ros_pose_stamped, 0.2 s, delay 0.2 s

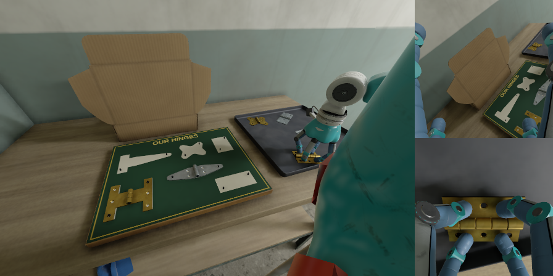R 136 -541 19, 0 1 -100, -99 11 0, 36, tips 0 -25 123, 25 0 123, 0 25 123, -25 0 123. L 378 84 460, 30 -94 -17, -86 -35 36, 126, tips 0 73 123, 73 0 123, 0 -73 123, -73 0 123. Base. Head -47 38. Camera 134 -63 361, 54 -57 -62, -73 -68 0
right_pose: {position: {x: 0.1361, y: -0.5410, z: 0.0187}, orientation: {x: -0.668, y: 0.744, z: 0.003, w: 0.004}}
right_gripper: {position: 0.0361}
right_thumb: {thumb_x: 0.0000, thumb_y: -0.0245, thumb_z: 0.1232}
right_index: {index_x: 0.0247, index_y: 0.0000, index_z: 0.1228}
right_middle: {middle_x: 0.0000, middle_y: 0.0250, middle_z: 0.1230}
right_ring: {ring_x: -0.0250, ring_y: 0.0000, ring_z: 0.1232}
left_pose: {position: {x: 0.3779, y: 0.0838, z: 0.4599}, orientation: {x: 0.692, y: -0.325, z: 0.441, w: 0.470}}
left_gripper: {position: 0.1261}
left_thumb: {thumb_x: 0.0000, thumb_y: 0.0727, thumb_z: 0.1231}
left_index: {index_x: 0.0728, index_y: 0.0000, index_z: 0.1231}
left_middle: {middle_x: 0.0000, middle_y: -0.0728, middle_z: 0.1231}
left_ring: {ring_x: -0.0728, ring_y: 0.0000, ring_z: 0.1231}
base: {forward: 0.0000, left: 0.0000, turn_left: 0.000}
head: {pan: -0.819, tilt: 0.666}

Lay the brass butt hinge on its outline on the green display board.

right_pose: {position: {x: 0.1357, y: -0.5406, z: 0.0166}, orientation: {x: -0.668, y: 0.744, z: 0.004, w: 0.004}}
right_gripper: {position: 0.0120}
right_thumb: {thumb_x: 0.0000, thumb_y: -0.0126, thumb_z: 0.1232}
right_index: {index_x: 0.0137, index_y: 0.0000, index_z: 0.1228}
right_middle: {middle_x: 0.0000, middle_y: 0.0129, middle_z: 0.1230}
right_ring: {ring_x: -0.0129, ring_y: 0.0000, ring_z: 0.1232}
left_pose: {position: {x: 0.3781, y: 0.0834, z: 0.4598}, orientation: {x: 0.692, y: -0.325, z: 0.441, w: 0.470}}
